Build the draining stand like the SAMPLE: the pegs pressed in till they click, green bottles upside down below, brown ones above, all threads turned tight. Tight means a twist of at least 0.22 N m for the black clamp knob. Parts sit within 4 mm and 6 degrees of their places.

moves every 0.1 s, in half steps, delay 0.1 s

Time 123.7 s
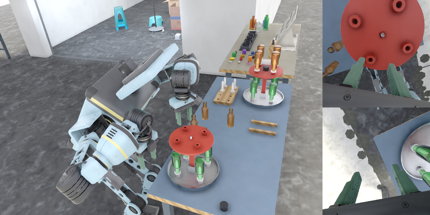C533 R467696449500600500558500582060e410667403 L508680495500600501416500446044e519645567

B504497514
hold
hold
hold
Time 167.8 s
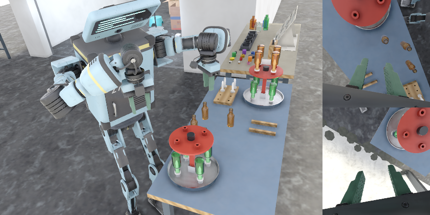C533 R466639460500600500594500533046e396615453 L538654520501600500460500592032e563621589

L536544595
L537540593
L539542594
L538544596
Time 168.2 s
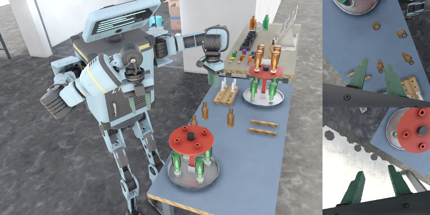C533 R465639460500600500594500533046e396615453 L546664541500600500460500592032e565626614

L537542593
L539542594500500498500
L539542594
L539544594500504500500
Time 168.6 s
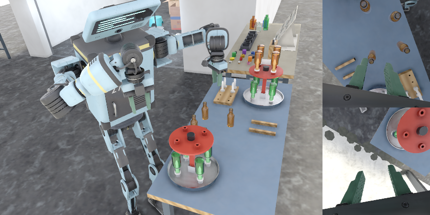C533 R465639460501600500594500533046e396615453 L555673562500600500460500592032e558630638

L541544594500506500500
L541542594500506500500
L541542594500506500500
L543542593502506499500e445498558
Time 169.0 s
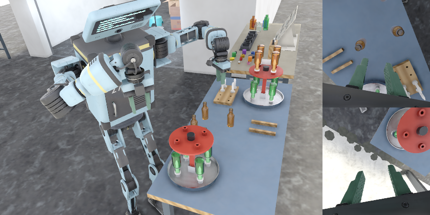C533 R465639460500600500594500533046e396615453 L563683583500600500464500593032e545630658

L542542590502506499500e449500549
L541544592500506500500e451496541
L541544594500506500500e454494536
L541542594500506500500e460496527
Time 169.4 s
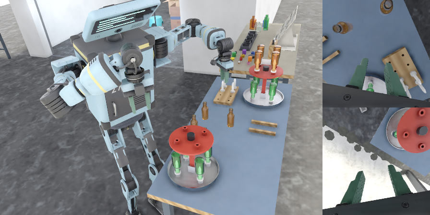C533 R465639460501600500594500533046e395615453 L572693604500600500468500595032e534629669

L541540592500506498500e468498521
L541544592500508498500e475500517
L542542590500508500500e483502512
L544544591502506500500e493504504
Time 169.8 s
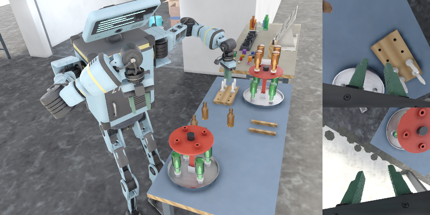C533 R465639460501600500594500533046e395615453 L581702624500600500473500596032e526629675

L544544589500506498500e500508500
L546544583500506498500e507510496
L542546574500506500500e515512491
L537546560500506500500e520514486
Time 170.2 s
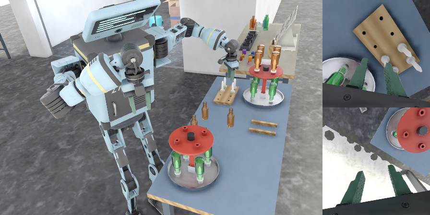C533 R465639460501600500594500533046e395615453 L591712644500600500478500597032e526630675

L530538546500504498500e522516487
L517522525
L506506508
hold
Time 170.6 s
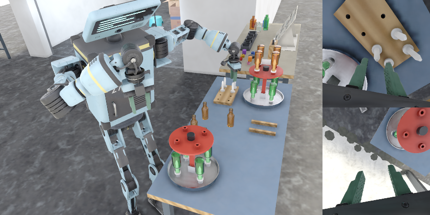C533 R466639460500600500594500533046e396615453 L597720654500600499481501598032e529633672

hold
L498528500
L496556499
L496566499
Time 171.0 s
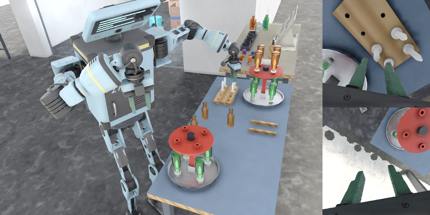C533 R465639460500600500594500533046e396615453 L597723654500600500481500598032e530633672

L498562500
L500552500e521516482
L500542500e516514485
L500524500e508508492
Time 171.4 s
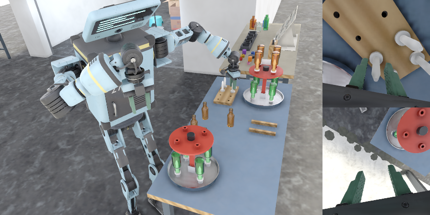C533 R466639460500600500594500533046e396615453 L596736654500600500481500598032e535636668

Le505504497
hold
L500500500500500500468
hold
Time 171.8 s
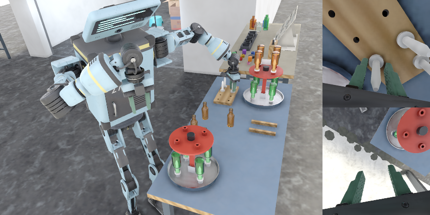C533 R465639460501600500594500533046e396615453 L596739654500600500481500598032e537637667

hold
hold
L500494500
L498466500
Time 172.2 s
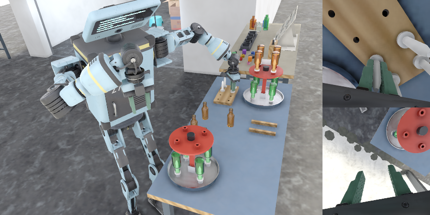C533 R465639460500600500594500533046e396615453 L596739654500600500481500598013e537637667

L498442500
L500456502
L500484500
hold
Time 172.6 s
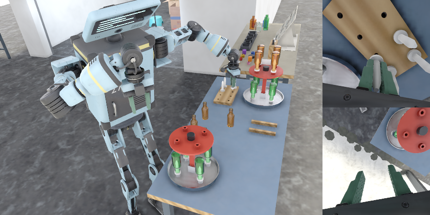C533 R465639460501600500594500533046e396615453 L596731654500600500481500598013e533635670

hold
L493474488500502500500e487498511
L484448473500504500500e472488520
L471438452500504500500e472482520
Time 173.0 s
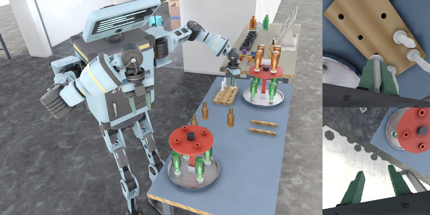C533 R466639460500600500594500533046e396615453 L595727652500600500482500598013e530633672

L459444432500506502500e478482515
L452452418500508500500e483484510
L447462413500506500500e493488504
L446468411500506502500e500492500
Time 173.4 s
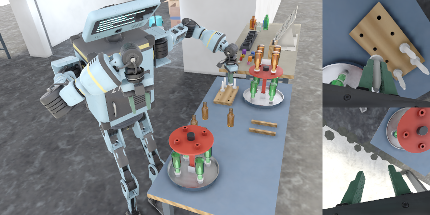C533 R465639460500600500594500533046e396615453 L588716639501600500486500599013e526630674

L448470409500506502500e507496496
L448474411500506502500e515500489
L446472409500506502500e519500488
L446472409500506502500e527502484
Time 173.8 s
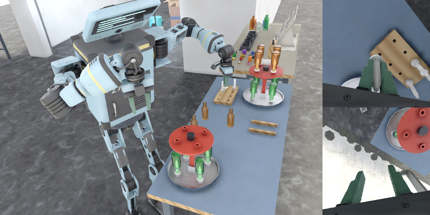C533 R465639460500600500594500533046e396615453 L576709620500600500490500600013e528629674

L448472409500506500500e535504476
L448472411500506500500e541506469
L446472409500506502500e546510464
L448472411500506502500
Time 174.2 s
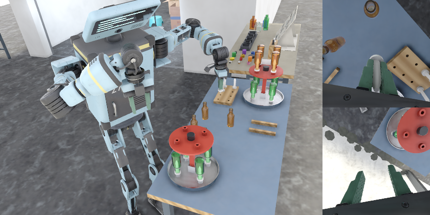C533 R465639460500600500594500533046e396615453 L564703600500600501495499600013e535630668

L448474411500506502500
L446472409498510500500
L446472411498514500500
L446472409500514502500
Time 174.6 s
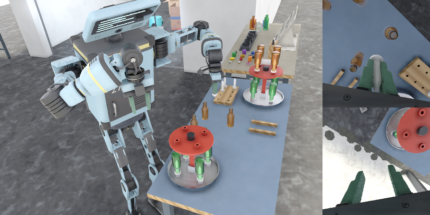C533 R466639460500600500594500533046e396615453 L553697580500600500500500600013e547632656

L448472409500510502500
L448472409500506500500
L448472411500506500500e542494387
L448472411500506500500
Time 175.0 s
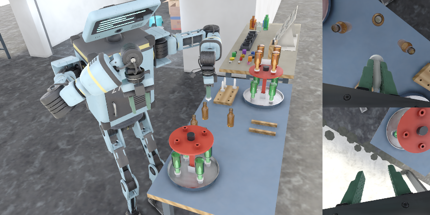C533 R466639460500600500594500533046e396615453 L541690560500600500508500600013e560633634

L446470411500506502500
L448472411500506502500
L448472409
L446472409498502500500
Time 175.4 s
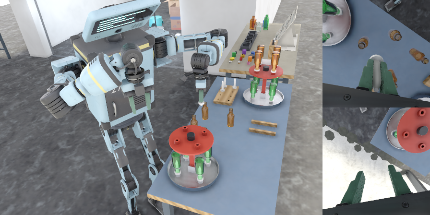C533 R465639460500600500594500533046e396615453 L530684540500600501513499599013e565631608

L448472411498502500500e486480388
L448472411e477478391
L448474411e470482396
L451480414e466486405
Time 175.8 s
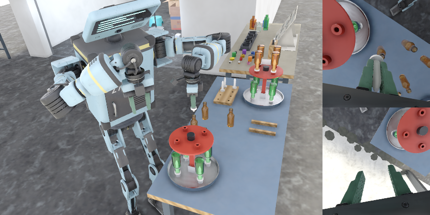C533 R465639460500600500594500533046e396615453 L518678520500600500514500599013e563627582

L454488421e463490415
L459492430
L465496442
L479502468
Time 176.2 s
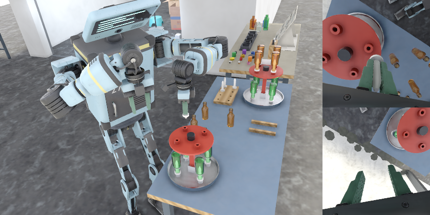C533 R465639460500600500594500533046e396615453 L507674501500600500514500599013e553624560

L494500490
hold
hold
L507524504
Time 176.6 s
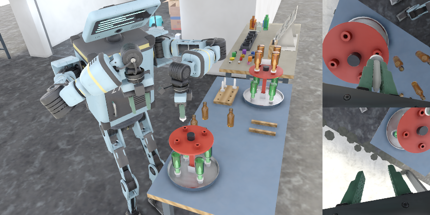C533 R466639460500600500594500533046e396615453 L505674498500600500514500599013e552625559

L511546505
L509546504
L503536503
L500530500
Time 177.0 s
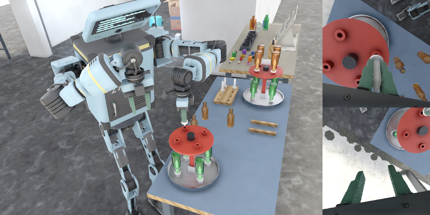C533 R466639460500600500594500533046e396615453 L507682499500600500514500599013e553628560

L498532500
L500536500
L502542500
L502538499
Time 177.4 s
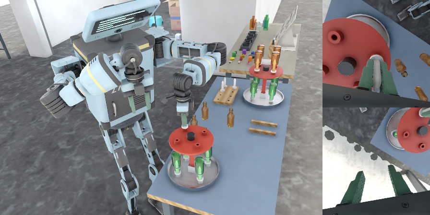C533 R465639460501600500594500533046e396615453 L507687499500600500514500599013e553632560

hold
hold
L505532497
L505530497
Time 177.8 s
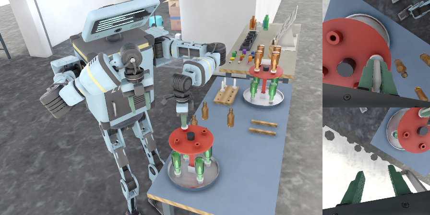C533 R465639461500600500594500533046e396615453 L506688499501600499514501599013e553632560

L505516497
L505504497501500502519
L503502497
L500498498
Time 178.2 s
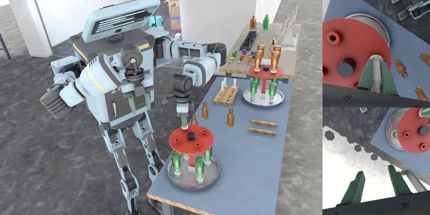C533 R466639460500600500594500533046e396615453 L507689499500600500514500599027e553633560

hold
L500492502
L500468500
L502438500
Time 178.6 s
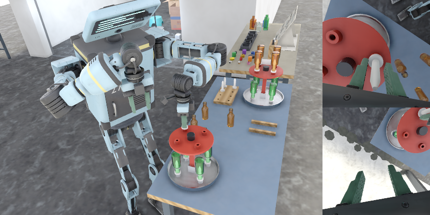C533 R465638460501600500594500533046e396615453 L507688499500600500514500599032e553632560

L504418507
L510412519500498500500e504450517
L525438549500496500500e522464546
L543474578502492500500e537486577
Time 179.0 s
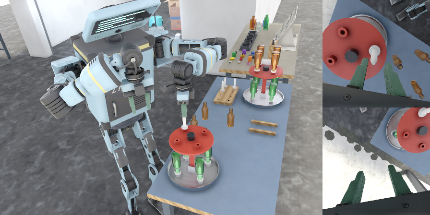C533 R465639460500600500594500533046e396615453 L508671501500600500513500599032e554623562

L552506591502492500500
L553516593500494500500
L551528593502494500500
L549532592502492500500
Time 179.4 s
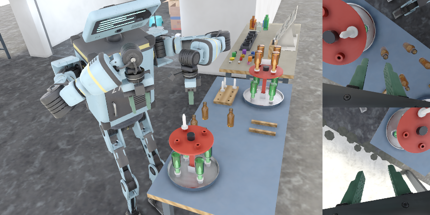C533 R466639460501600500594500533046e396615453 L518669519500600499508501600032e562623582

L550532590500494498500
L551532593500494498500
L551532593502494500500
L550532590502494500500
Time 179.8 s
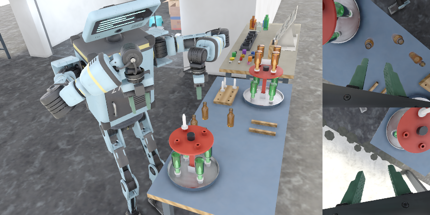C533 R465639460501600500594500533046e395615453 L529676540500600499503501600032e565628607

L550532590500492500500
L552532591500490500500
L547530594502488500500
L543530595502488499500
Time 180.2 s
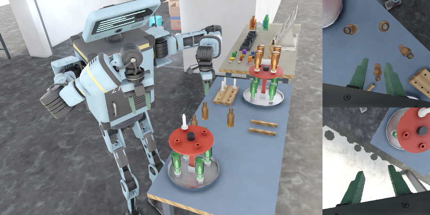C533 R465639460501600500594500533046e396615453 L540683560500600499497501600032e560631635

L540530596500490498500
L538532596500492500500e429500598
L538532596500494500500e425502587
L540530596500494500500e424498576
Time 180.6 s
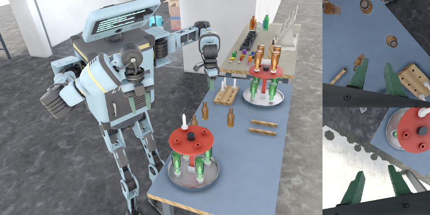C533 R465639460501600500594500533046e395615453 L549690581500600500489500599032e546631658

L540530598502494499500e424494566
L538532598502494499500e429494553
L538530598500494500500e431494545
L538528596500492500500e437492540
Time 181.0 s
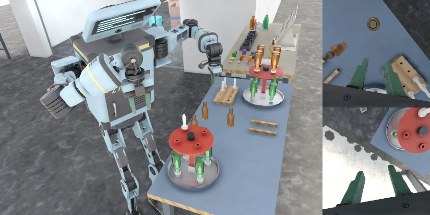C533 R465639460500600500594500533046e396615453 L557697603500600500485500599032e529630673

L540532598500494498500e448494528
L540530598500494498500e455496522
L538530598502494500500e463498518
L538532598502494500500e470502511
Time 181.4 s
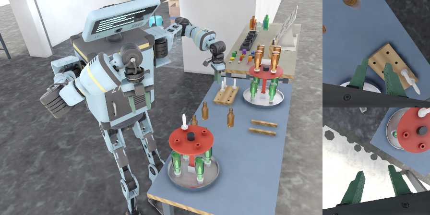C533 R465638460501600500594500533046e395615453 L566704624500600499480501598032e517629680

L538532596500494498500e477504509
L539532594500494498500e486508507
L534534587500494500500e495510503
L532536578e502512499
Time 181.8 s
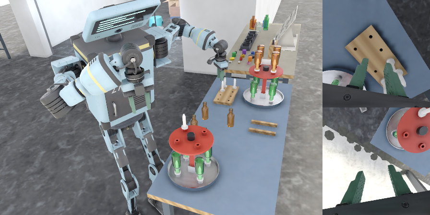C533 R465638460501600500594500533046e395615453 L574711646500600500476500597032e512630682

L529534567e505514497
L524532555
L511520531
L503506511
